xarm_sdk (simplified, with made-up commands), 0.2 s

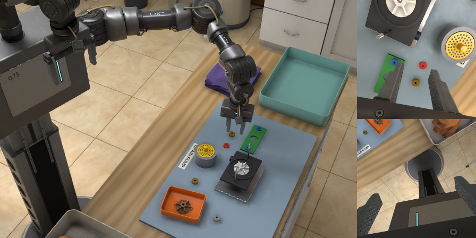R 314 38 1473, 0 0 -100, 0 -100 0, 110. L 500 527 1021, 0 0 -100, -87 -50 0, 38. Base. Camera 1213 -419 2281, -51 47 -72, 69 73 -1
right.set_servo_cartesian([314.3, 38.5, 1473.2, 180.0, 0.0, 0.0])
right.set_gripper_position(850)
left.set_servo_cartesian([500.4, 527.0, 1021.0, 179.9, 0.0, -60.0])
left.set_gripper_position(295)
base.move(0.0, 0.0, 0.0)

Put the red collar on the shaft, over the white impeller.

right.set_servo_cartesian([314.2, 37.5, 1473.2, 180.0, 0.1, 0.0])
left.set_servo_cartesian([459.0, 549.7, 998.6, 179.8, 0.0, -60.0])
